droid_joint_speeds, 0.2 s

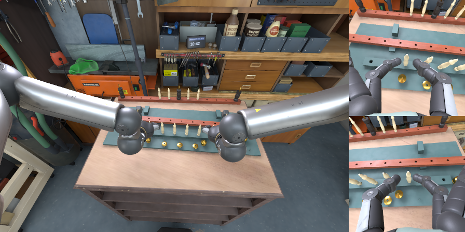R joints 97 32 -119 129 -75 -63 -80, 545 -152 125, 79 -1 -61, -2 -100 0, 24, tips 0 -22 145, 23 103 129, 0 19 146, -23 103 129. L joints 96 33 -118 128 -69 -63 -88, 553 144 122, 79 0 -62, 0 -100 0, 22, tips 0 21 145, 23 -103 129, 0 -19 146, -23 -103 129. Torso joints 884. Base. Head 3 48. Camera 133 3 649, 67 3 -74, 5 -100 0

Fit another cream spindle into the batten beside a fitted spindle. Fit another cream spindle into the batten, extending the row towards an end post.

[0.03, 0.02, -0.27, -0.06, 0.46, -0.12, -0.28, 0.81, 0.000, 0.000, 0.000, 0.000, 0.000, 0.000, 0.000, 0.000, 0.000, 0.000, 0.000, 0.000, -0.09, -0.02, -0.10, -0.08, 0.25, -0.11, -0.18, 0.82, 0.000, 0.000, 0.000, 0.000, 0.000, 0.000, 0.000, 0.000, 0.000, 0.000, 0.000, 0.000, -0.019, 0.000, 0.000, 0.00, 0.00, 0.00]
